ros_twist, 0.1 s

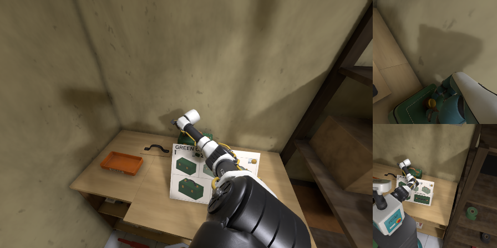R 472 -661 946, 0 0 -100, 78 -63 0, 12, tips 14 29 124, 16 66 126, 6 45 63, -9 41 56, -22 42 51. Base. Head -54 37. Camera 41 -78 1568, 47 -65 -60, -81 -58 0

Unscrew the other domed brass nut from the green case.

twist: {linear: {x: 0.000, y: 0.000, z: 0.000}, angular: {x: 0.02, y: 0.01, z: -1.73}}
gripper: {position: 0.013}
thumb: {thumb_x: 0.000, thumb_y: 0.000, thumb_z: 0.000}
index: {index_x: 0.000, index_y: 0.000, index_z: 0.000}
middle: {middle_x: 0.000, middle_y: -0.010, middle_z: 0.034}
ring: {ring_x: 0.000, ring_y: 0.000, ring_z: 0.021}
little: {little_x: -0.003, little_y: -0.010, little_z: 0.010}
cmd_vel: {linear: {x: 0.000, y: 0.000}, angular: {z: 0.00}}
head: {pan: 0.00, tilt: 0.00}
